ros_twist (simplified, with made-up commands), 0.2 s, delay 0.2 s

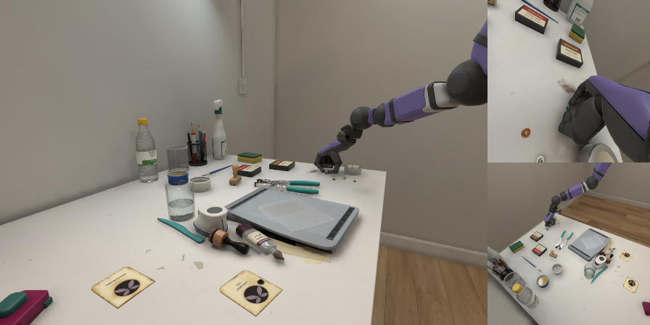R 454 -348 -3, -3 11 -99, 91 -41 -7, 1, tips 17 34 104, 18 62 104, 6 37 87, -9 31 78, -19 32 70. Base. Camera 264 610 282, 48 -84 -25, -87 -49 -2

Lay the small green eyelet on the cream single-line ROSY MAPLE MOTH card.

twist: {linear: {x: 0.000, y: 0.000, z: 0.000}, angular: {x: 0.00, y: 0.00, z: 0.00}}
gripper: {position: 0.001}
thumb: {thumb_x: 0.000, thumb_y: 0.013, thumb_z: 0.000}
index: {index_x: 0.000, index_y: -0.010, index_z: 0.000}
middle: {middle_x: 0.000, middle_y: 0.000, middle_z: 0.000}
ring: {ring_x: 0.000, ring_y: 0.000, ring_z: 0.000}
little: {little_x: 0.000, little_y: 0.000, little_z: 0.000}
cmd_vel: {linear: {x: 0.000, y: 0.000}, angular: {z: 0.00}}
